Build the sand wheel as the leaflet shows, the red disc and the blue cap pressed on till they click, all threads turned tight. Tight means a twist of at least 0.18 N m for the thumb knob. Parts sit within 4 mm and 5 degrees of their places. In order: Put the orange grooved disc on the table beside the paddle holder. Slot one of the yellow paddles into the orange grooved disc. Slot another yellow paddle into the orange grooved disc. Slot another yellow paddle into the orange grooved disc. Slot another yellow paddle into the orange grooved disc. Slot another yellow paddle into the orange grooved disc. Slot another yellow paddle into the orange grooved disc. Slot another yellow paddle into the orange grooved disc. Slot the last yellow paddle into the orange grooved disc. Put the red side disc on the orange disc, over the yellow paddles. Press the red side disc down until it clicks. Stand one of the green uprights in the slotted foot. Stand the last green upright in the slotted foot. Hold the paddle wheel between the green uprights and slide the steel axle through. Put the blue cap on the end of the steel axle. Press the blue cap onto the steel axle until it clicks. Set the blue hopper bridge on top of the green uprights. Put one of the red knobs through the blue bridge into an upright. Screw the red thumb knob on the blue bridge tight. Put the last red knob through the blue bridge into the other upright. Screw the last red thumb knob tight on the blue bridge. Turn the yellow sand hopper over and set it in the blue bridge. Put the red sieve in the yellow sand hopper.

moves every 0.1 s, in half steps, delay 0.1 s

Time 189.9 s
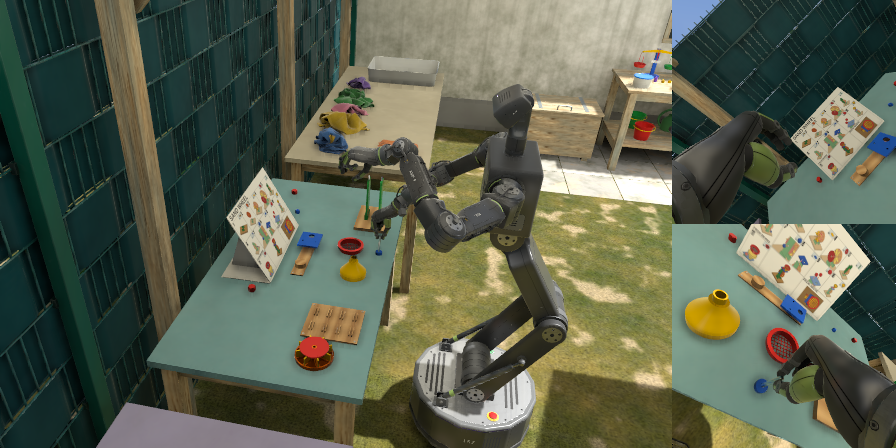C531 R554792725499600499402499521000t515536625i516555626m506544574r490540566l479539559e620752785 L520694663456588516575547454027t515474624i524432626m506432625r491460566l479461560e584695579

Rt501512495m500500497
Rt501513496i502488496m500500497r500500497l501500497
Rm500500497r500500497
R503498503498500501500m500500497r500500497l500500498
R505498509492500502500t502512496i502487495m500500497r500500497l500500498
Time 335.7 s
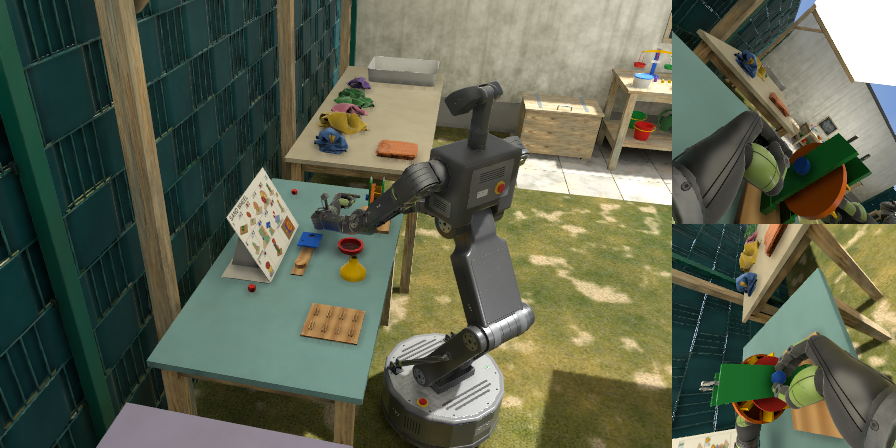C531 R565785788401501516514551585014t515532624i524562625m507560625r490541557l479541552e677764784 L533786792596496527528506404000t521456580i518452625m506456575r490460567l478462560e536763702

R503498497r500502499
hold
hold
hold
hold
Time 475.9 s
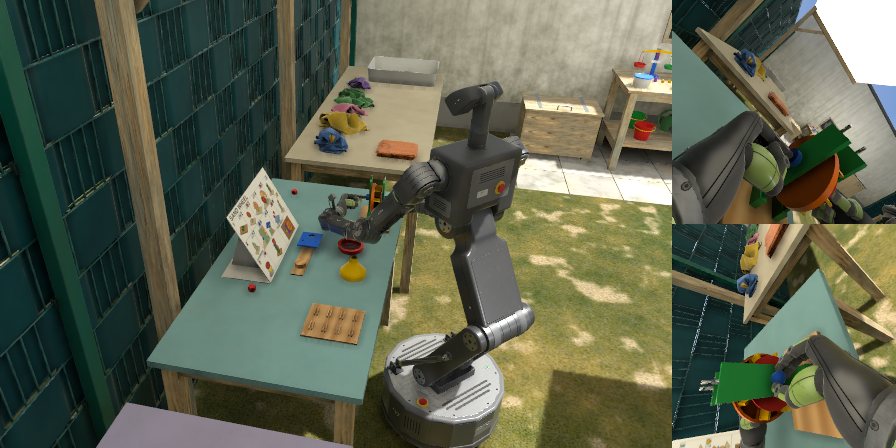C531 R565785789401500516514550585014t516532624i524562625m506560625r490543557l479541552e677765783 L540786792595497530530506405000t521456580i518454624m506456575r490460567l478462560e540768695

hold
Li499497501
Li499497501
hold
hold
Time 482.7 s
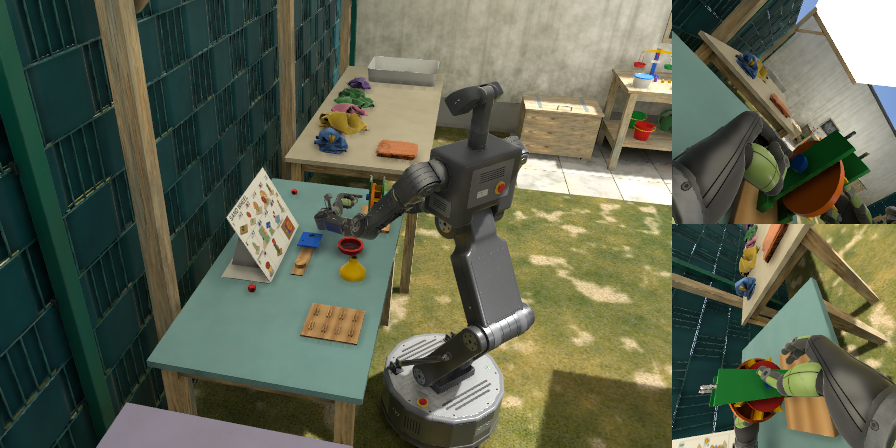C531 R572785788401501516515550585042t559549615i526610621m507603630r489544596l476538575e683763784 L536786793595497530530506405000t521456580i517452625m506456575r490460567l478462560e537765698

Rt490544467i500520484l484576504
Rt486523483i500508492l488547485
Rt491507495m499505494r500512490l497517488
Rt496502499r500507494l498507493
R500498500504504499500r500505495l499505495
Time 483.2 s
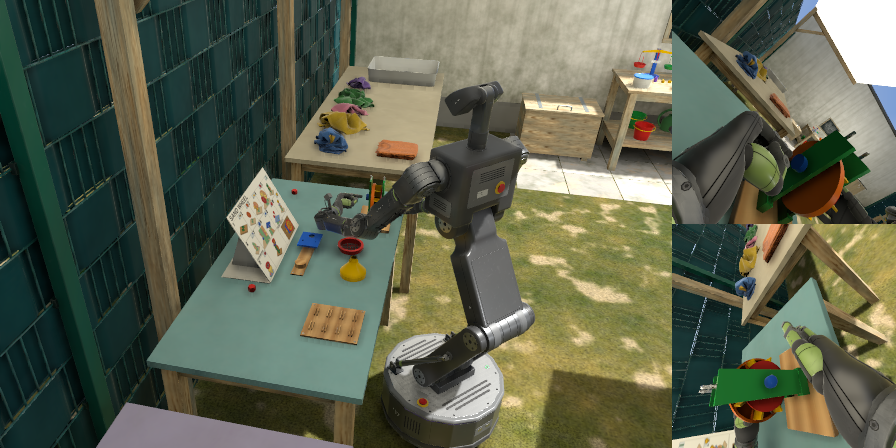C531 R572785788401501516515550585029t557603575i526643598m504652603r483641602l461619589e683763784 L536786793595497530530506405000t521456580i517452625m506456575r490460567l478462560e537765698

R500496500510510497500r500503497
R498492501519520495500
R497492505528528490500
R495492505534532489500
R493492506536536488500e435524468
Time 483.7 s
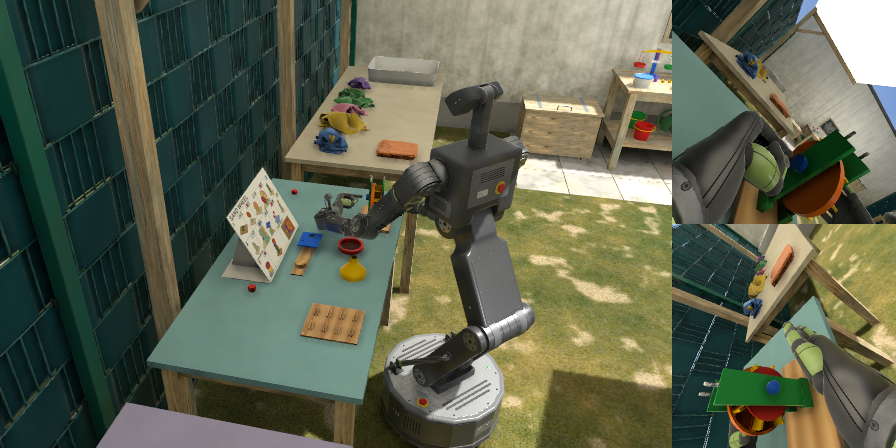C531 R572784790406502533532534589030t556603575i526643597m504653602r483645597l460623585e677767780 L536786793595497530530506405000t521456580i517452625m506456575r490460567l478462560e537765698

R493490504535536491500
R495490505533534491500
R497494505525526491500
R499494502517518495500
R501496502510510497500
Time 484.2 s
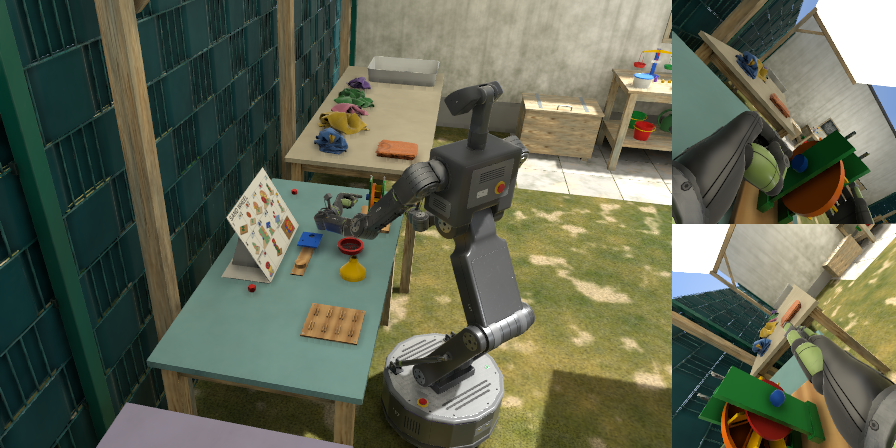C531 R571782792419497559558505581030t556603575i526643597m504653602r483645597l460623585e662772771 L535786793595497530530506405000t521456580i517452625m506456575r490460567l478462560e537765698

hold
hold
R486500502 L506498498
R468500504 L508498498
R450498507e451492495 L510498497
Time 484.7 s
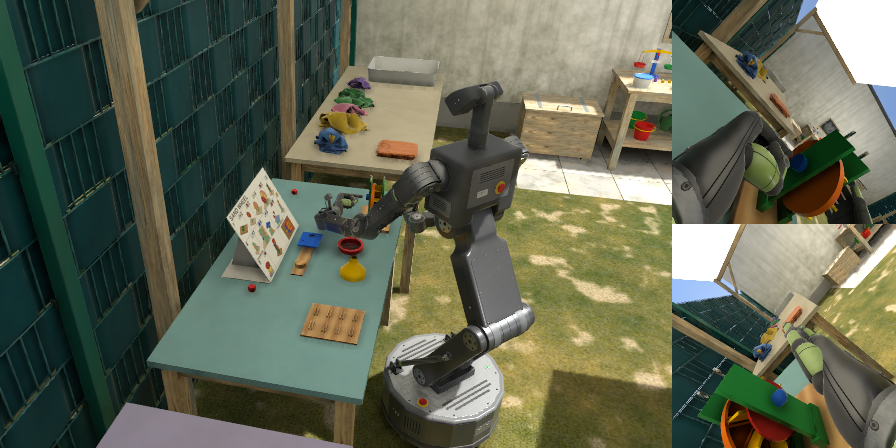C531 R568782793421496561561502579030t556603575i526643597m504653602r483645597l460623585e659773769 L536786793595497530530506405000t521456580i517452625m506456575r490460567l478462560e538765698

R439498510 L512498497
R440498508 L514498496
R452498507 L514498496
R470498504 L512498497
R482498503 L510496499
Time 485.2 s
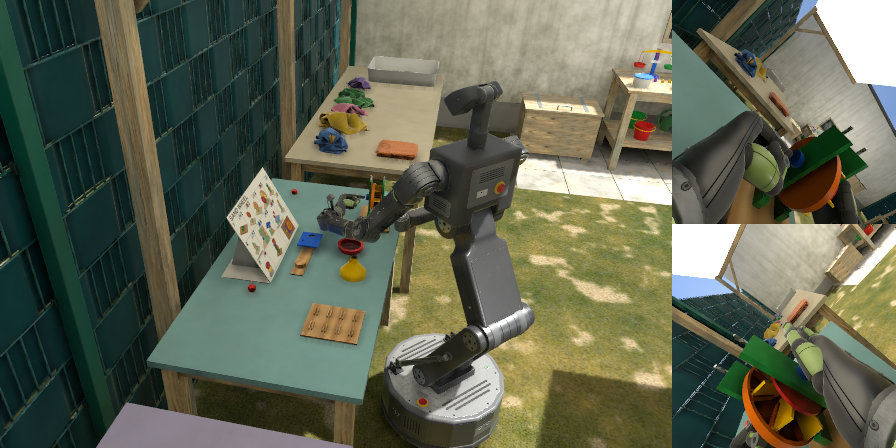C531 R553782795421496561561502579030t556603575i526643597m504653602r483645597l460623585e645771766 L538786792595497530530506405000t521456580i517452625m506456575r490460567l478462560e539767696

R490498503
R496498501
R500498500
hold
hold
R502498499
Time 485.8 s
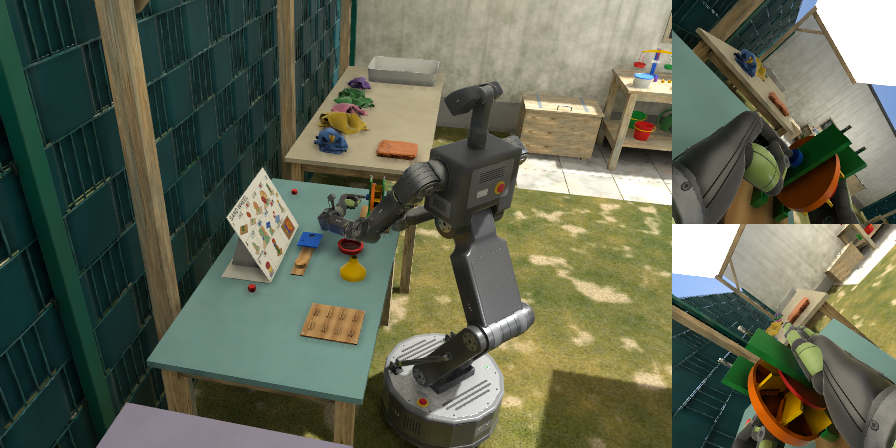C531 R551782796421496561561502579030t556603575i526643597m504653602r483645597l460623585e642770765 L539786792595497530530506405000t521456580i517452625m506456575r490460567l478462560e539768695

R500498500 L504498499
R498496499 L506498498
R498496499 L508498498
R498498501 L508498498
R498498501 L508498498e509504504
R498496501 L508498498e509504504
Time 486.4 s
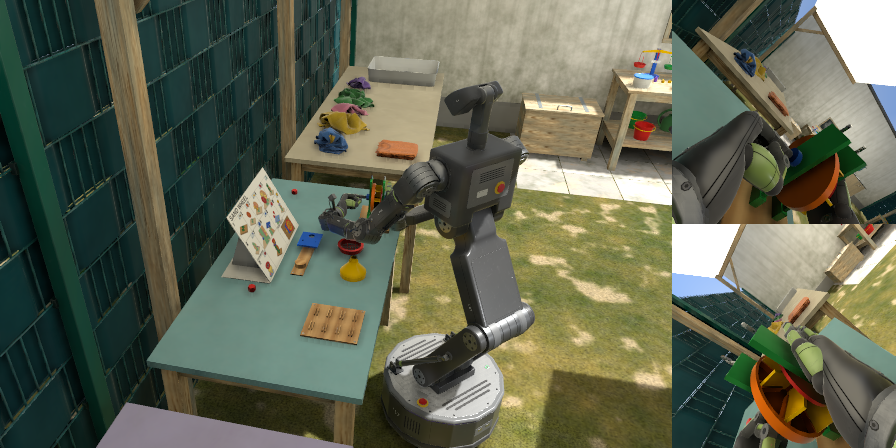C531 R550782796421496561561502579030t556603575i526643597m504653602r483645597l460623585e641770765 L540786792595497530530506405000t521456580i517452625m506456575r490460567l478462560e540768695

R498496501 Li500501500e503502503
hold
hold
R500498500501500502500
hold
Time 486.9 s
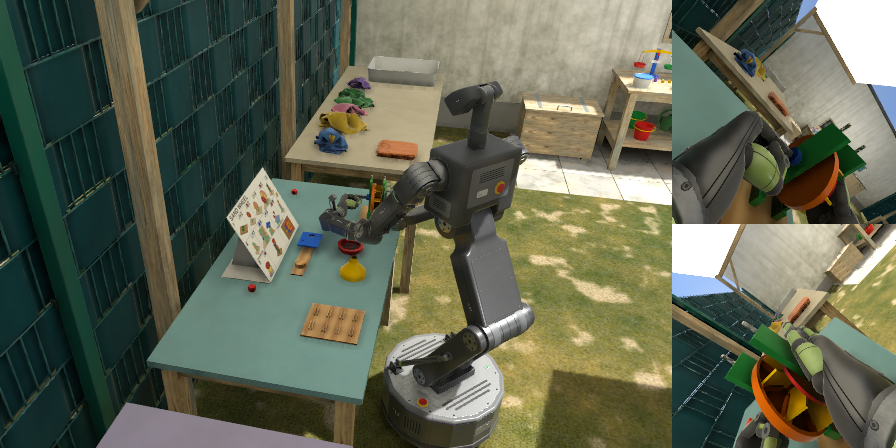C531 R549782796421496561561502579030t556603575i526643597m504653602r483645597l460623585e641769765 L540786792595496530530506405000t521456580i517452625m506456575r490460567l478462560e541769695

Li500501500
hold
hold
Li500502499
hold
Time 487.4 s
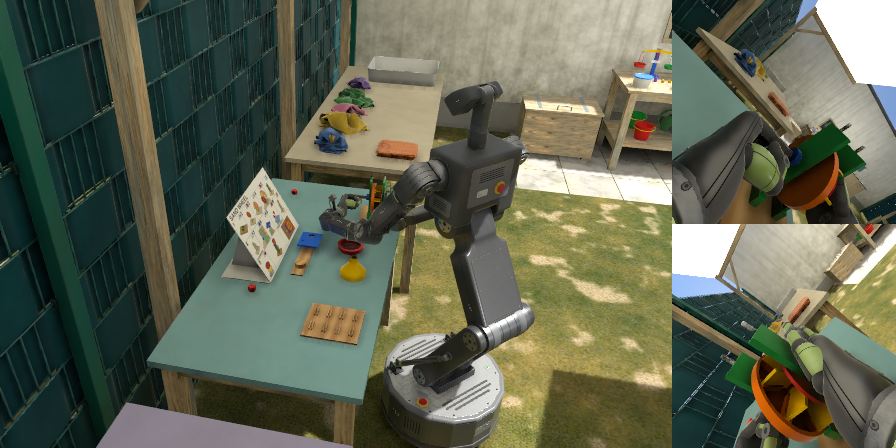C531 R549782796421496561561502579030t556603575i526643597m504653602r483645597l460623585e641769765 L540786792595496530530506405000t521456580i517451625m506456575r490460567l478462560e541769695

Li501503499
Li500501500
hold
Li500504499
hold
